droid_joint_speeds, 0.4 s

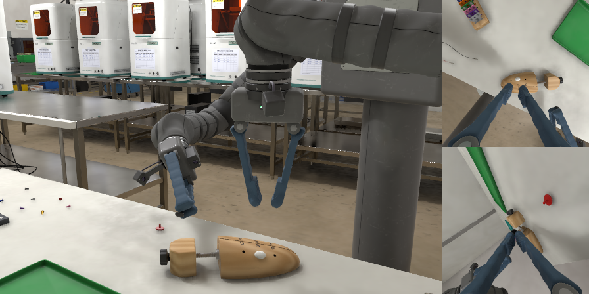R joints 27 35 -40 96 -103 45 52, 587 -50 870, 41 84 -36, -50 -12 -86, 2. L joints 77 30 -76 92 -142 121 59, 554 126 936, -2 -1 -100, 65 -76 -1, 15. Camera 975 562 1160, -59 -77 -24, -79 61 0

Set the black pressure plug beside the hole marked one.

[-0.12, -0.12, 0.25, -0.32, 0.66, 0.35, -1.51, 1.00, 0.00, -0.64, -0.07, -0.81, -0.03, -0.20, -0.05, 0.87]
